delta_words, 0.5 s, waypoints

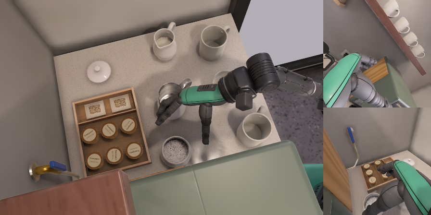R 18 689 171, -31 75 -59, -91 -4 42, 96, tips 15 -12 123, 21 106 124, 4 106 125, -13 107 122, -28 104 102. L 365 401 -363, -60 2 80, 80 -1 60, 96, tips 15 12 123, 21 -106 124, 4 -106 125, -13 -107 122, -28 -104 102. Camera 889, -4 95 31, 100 5 0

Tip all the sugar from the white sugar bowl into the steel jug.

R left 3 down 62 near 8 tipaway 6 ccw 2 tipright 4 L right 0
